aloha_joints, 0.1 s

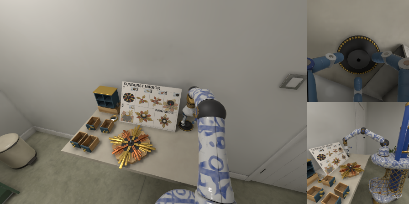R joints 5 53 -1 65 1 63 -85, 649 -57 41, -1 0 -100, 19 98 0, 61, tips 0 -39 141, 33 19 141, -33 20 141. Torso joints 501. Base. Camera 26 155 717, 78 4 -63, 5 -100 0
[0.090, 0.932, -0.014, 1.127, 0.014, 1.095, -1.482, 0.43, 0.000, -0.039, 0.141, 0.033, 0.019, 0.141, -0.033, 0.020, 0.141, 0.501, 0.000, 0.000, 0.000]

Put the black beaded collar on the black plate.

[0.089, 0.928, -0.013, 1.135, 0.013, 1.087, -1.484, 0.43, 0.000, -0.039, 0.141, 0.034, 0.019, 0.141, -0.033, 0.020, 0.141, 0.501, 0.000, 0.000, 0.000]
